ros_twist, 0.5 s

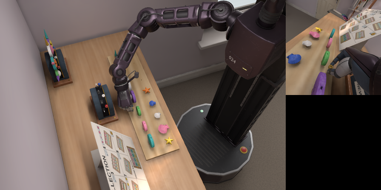R 471 -253 45, -19 13 -97, 57 82 -1, 3, tips 12 28 104, 13 50 105, 6 37 56, -8 33 51, -18 33 46. Base. Camera 863 303 1215, -34 -42 -84, -77 64 0

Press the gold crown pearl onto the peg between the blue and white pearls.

twist: {linear: {x: 0.006, y: -0.007, z: 0.108}, angular: {x: 0.08, y: -0.01, z: -0.16}}
gripper: {position: 0.000}
thumb: {thumb_x: 0.000, thumb_y: 0.000, thumb_z: 0.000}
index: {index_x: 0.000, index_y: 0.000, index_z: 0.000}
middle: {middle_x: 0.000, middle_y: 0.000, middle_z: 0.000}
ring: {ring_x: 0.000, ring_y: 0.002, ring_z: -0.001}
little: {little_x: 0.000, little_y: 0.002, little_z: 0.000}
cmd_vel: {linear: {x: 0.000, y: 0.000}, angular: {z: 0.000}}
